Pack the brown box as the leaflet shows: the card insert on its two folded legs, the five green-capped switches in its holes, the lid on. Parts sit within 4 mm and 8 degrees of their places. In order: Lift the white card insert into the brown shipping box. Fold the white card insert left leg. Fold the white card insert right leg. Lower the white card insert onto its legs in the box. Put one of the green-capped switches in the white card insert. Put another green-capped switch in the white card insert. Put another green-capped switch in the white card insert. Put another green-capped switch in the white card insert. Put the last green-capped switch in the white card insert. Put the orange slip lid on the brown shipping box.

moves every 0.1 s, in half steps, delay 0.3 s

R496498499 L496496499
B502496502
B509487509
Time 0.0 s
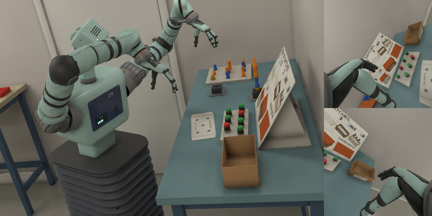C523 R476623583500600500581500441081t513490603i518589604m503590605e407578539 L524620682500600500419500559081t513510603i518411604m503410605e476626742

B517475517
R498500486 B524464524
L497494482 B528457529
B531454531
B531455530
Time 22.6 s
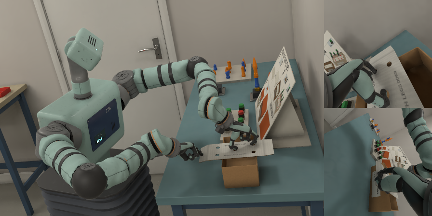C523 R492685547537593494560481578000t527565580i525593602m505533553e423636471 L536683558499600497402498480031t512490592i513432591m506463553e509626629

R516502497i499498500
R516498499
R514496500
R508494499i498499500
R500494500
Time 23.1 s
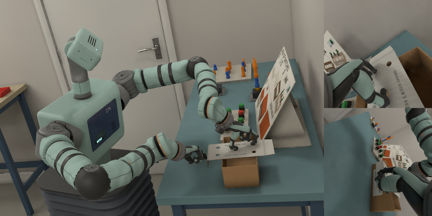C523 R496688546537593494560481578000t527565580i525592602m505533553e424637472 L536683558499600497402498480031t513490592i513431592m506462553e509626629

R484494503i498500501
R470492503500502500500
R466480492505504503500i498501500 L498492502
R466470479509504507500i499503499 L498484500500504500500
R469466473510504509500i501502499 L499478494500516500500
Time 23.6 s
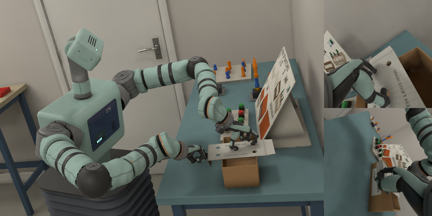C523 R497688546537593494560481578000t527565580i524590602m505533553e425637472 L536683558499600497402498480030t514489592i513431592m506462553e509626629

R475468470510504509500 L500476488500530500500
R482472463512504508500 L500476486500536500500
R488476455512504508500 L500476486498536500500
R496478452510502509500 L500480486498536500500
R500480449510502509500 L498484486500538500500
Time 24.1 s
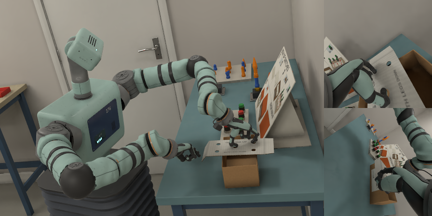C523 R489681541532595499564479574000t527565580i524592602m505533553e415630467 L537680557498600498400498492030t514489592i513431592m506462553e509625631

R501480447512504508500 L498488486500538500500
R502480449511506506500 L498490486498536500500
R504482453509504507500 L495492485498536500500
R508484454510504509500 L495492485498536500500
R513484459512504508500 L495496485500536500500
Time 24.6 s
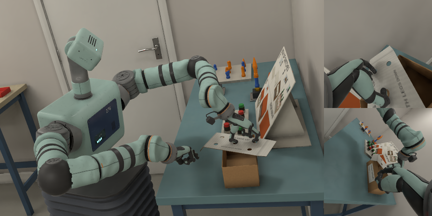C523 R487675527525596509568476569000t527565580i524592602m505533553e404623463 L537675552497600499404498527030t514489592i513431592m506462553e509628635

R516486465512504508500 L495498485500538500500
R521490470510504509500 L493496485498538500500
R526492475509504507500 L492496487498536500500
R532492483511504506500e528510508 L492496489500536498500
R536494486511504506500 L492498489500536500500
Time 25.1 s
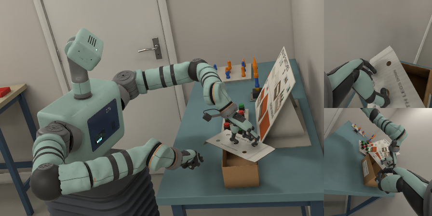C523 R491671515518597518572474564000t527565580i524592602m505533553e401625462 L536675547497600500419498559030t514489592i513431592m506462553e510631636

R543496491509504507500 L492498489500536500500
R546500496509506507500 L490498489498538500500
R551500500509506507500 L490498489498538500500
R553500499509504507500 L490498491500536500500t499493498i502510498
R553500499509504507500 L488496492500536500500
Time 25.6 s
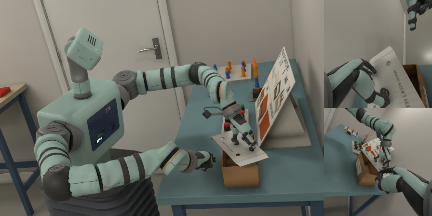C523 R500670510512595528576473559000t527565580i524592602m505533553e408629464 L534675544497600501445498583030t514489592i513431592m506462553e510635636

R549500500509504507500e550528530 L488496492500534500500
R529498501e534522521 L493498497500522500500
L496496501
R498496502500502498500
hold
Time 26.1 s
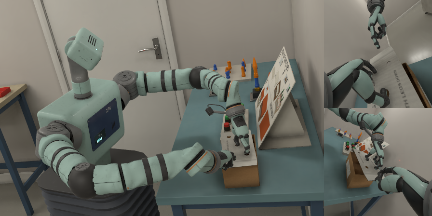C523 R515671509506593537580474553000t527565580i524592602m505533553e422635471 L532675540497600502477498597030t513489592i513431592m506462553e509638633

hold
R499500506 L503506508490500502500
R500506510e509516507 L504516513480500501500
R501514516e507526507 L503522516476498502500
R501520518e512526508 L500528514476498504500
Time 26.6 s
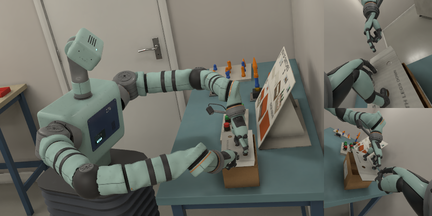C523 R516671509507593537581473553000t527565580i524592602m505533553e423636471 L531674540497600502480498598030t513489592i513431592m506462553e509639633

R500526514 L500534512476500504500
R500528510 L499534508478500504500
R497528507 L499528506486500502500
R496524503 L499518504494500501500
R496522501 L496508503498500500500
